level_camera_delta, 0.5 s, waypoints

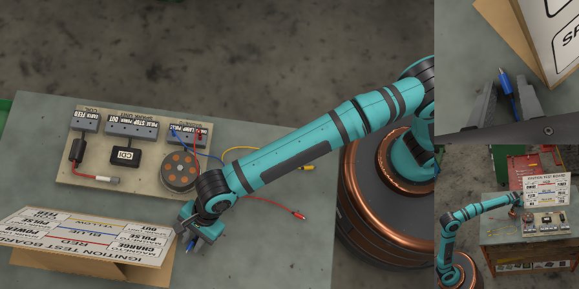R -47 1421 321, -27 90 -34, -79 0 61, 28. Base. Camera 1436, 1 92 39, 100 -1 0

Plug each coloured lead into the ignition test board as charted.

R500502500500500500472 B500500500
